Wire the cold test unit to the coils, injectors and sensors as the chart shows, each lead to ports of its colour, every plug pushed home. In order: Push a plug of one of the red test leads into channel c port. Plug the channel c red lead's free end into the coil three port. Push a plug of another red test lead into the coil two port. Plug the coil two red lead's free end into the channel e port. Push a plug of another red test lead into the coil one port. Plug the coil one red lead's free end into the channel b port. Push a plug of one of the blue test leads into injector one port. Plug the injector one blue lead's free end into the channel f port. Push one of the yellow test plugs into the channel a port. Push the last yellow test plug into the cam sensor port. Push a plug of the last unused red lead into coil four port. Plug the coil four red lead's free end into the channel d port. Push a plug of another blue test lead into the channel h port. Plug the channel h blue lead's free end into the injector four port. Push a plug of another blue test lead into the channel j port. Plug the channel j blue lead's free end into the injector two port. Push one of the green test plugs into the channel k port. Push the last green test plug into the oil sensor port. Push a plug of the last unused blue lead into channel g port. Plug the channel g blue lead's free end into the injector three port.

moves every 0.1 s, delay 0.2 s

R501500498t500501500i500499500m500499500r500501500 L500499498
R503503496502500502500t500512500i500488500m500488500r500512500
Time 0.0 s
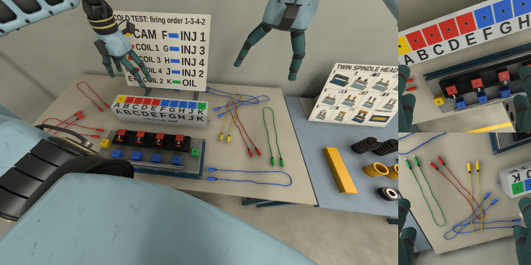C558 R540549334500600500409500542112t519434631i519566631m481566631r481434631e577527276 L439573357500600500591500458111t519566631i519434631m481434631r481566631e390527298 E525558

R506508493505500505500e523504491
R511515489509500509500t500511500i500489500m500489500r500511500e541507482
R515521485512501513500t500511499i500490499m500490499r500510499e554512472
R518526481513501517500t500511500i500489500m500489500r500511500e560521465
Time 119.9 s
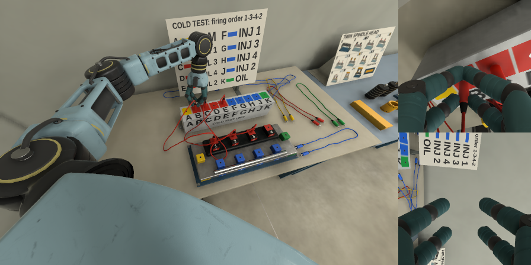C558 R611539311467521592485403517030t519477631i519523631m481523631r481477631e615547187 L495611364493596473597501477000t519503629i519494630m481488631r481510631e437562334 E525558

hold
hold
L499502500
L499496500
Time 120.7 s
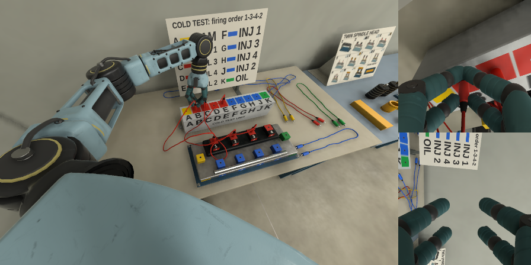C558 R611539310467521592485403517030t519477631i519523631m481523631r481477631e615547186 L495612364493596473597501477000t519503629i519494630m481488631r481511631e437562333 E525558

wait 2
Lt500479485i500534473m500539471r500462472
Lt500494495i500517489m500522487r500479488
Lt500513501i500492499m500499498r500503498
Lt500519502i500483502m500490500r500512500
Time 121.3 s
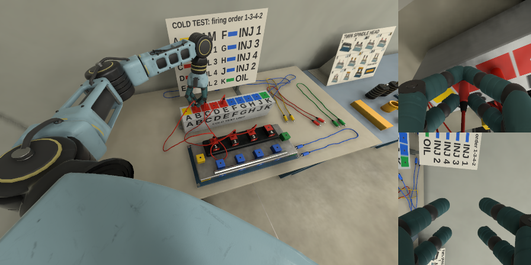C558 R611539310467521592485403517030t519477631i519523631m481523631r481477631e614547186 L495612364493596474597501477000t519504629i519494630m481487631r481511631e437562333 E525558

Lm500488500r500513500
Li500487502m500489500r500513500
Lm500495500r500510500
Lm500499500r500507500
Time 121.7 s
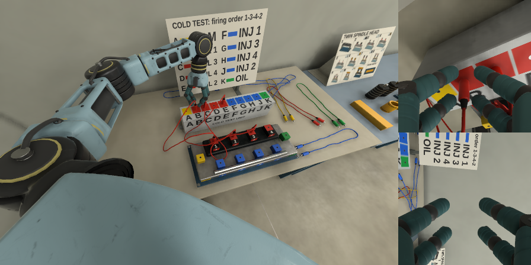C558 R611539310467521592485403517030t519477631i519523631m481523631r481477631e614547187 L495611364493596474597501477026t519522631i519480631m481477631r481522631e437562334 E525558

L499497500m500501500
L500492502
L501483506m500501500r500501501
L502472511r500500501e512484503
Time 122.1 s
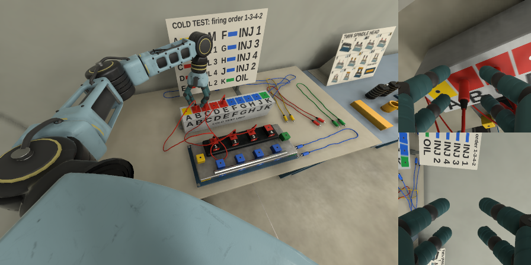C558 R611539310467521592485403517030t519477631i519523631m481523631r481477631e614547187 L495610364493596474597501477030t519523631i519477631m481476631r481527631e437561334 E525558

L501462515r500499501e515477504
L499456517r500498500e517474504
L491457515502500500500r500496500e507478502
L479464509506499500500e486484499
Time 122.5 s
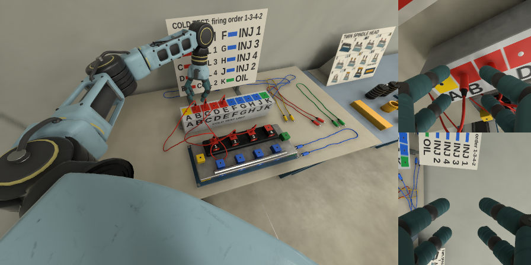C558 R611540310467521592485403517030t519477631i519523631m481523631r481477631e614547186 L496601368493596474597501477030t519523631i519477631m481477631r481527631e441555335 E525558

L464474502512498500500e461490495
L450485494517497500500e439495489
L441493488520497500500
L436498485520497500500
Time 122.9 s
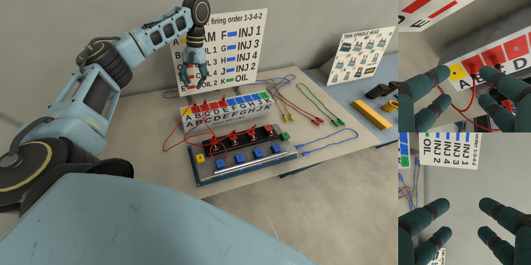C558 R611540310467521592485403517030t519477631i519523631m481523631r481477631e614547186 L489590371494598482598503479030t519523631i519477631m481477631r481524631e430551333 E525558

L436501486520497499500
L438504490519496499500
L442510498519496499500
L447515508519496499500
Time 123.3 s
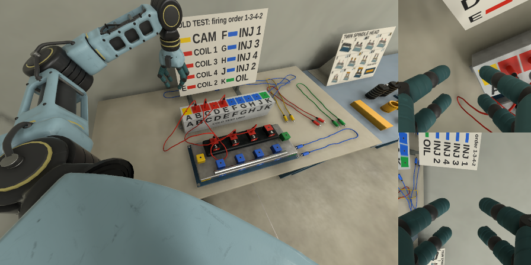C558 R611539310467521592485403517030t519477631i519523631m481523631r481477631e615547187 L468589368495600506598506483030t519523631i519477631m481477631r481523631e406551322 E525558

L454522519520497498500
L461527528520497498500
L468531535520497498500
L475534539520497498500
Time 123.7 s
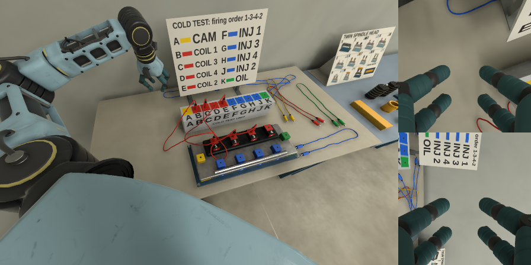C558 R611539311467521592485403517030t519477631i519523631m481523631r481477631e615547187 L451595373496596528599507489030t519523631i519477631m481477631r481523631e392551310 E525558

L482537541521497497500
L490539542521497497500
L496540542521497496500
L501541543521498496500
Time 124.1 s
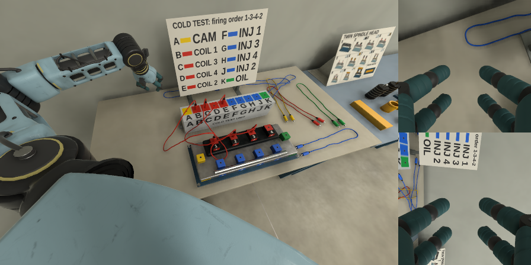C558 R611539311467521592485403517030t519477631i519523631m481523631r481477631e615547187 L443606387497587549600506495030t519523631i519477631m481477631r481523631e390553307 E525558

L503540541520498496500
L504537537519499496500
L503530529515499497500e515515514
L503522520512499498500e512510511
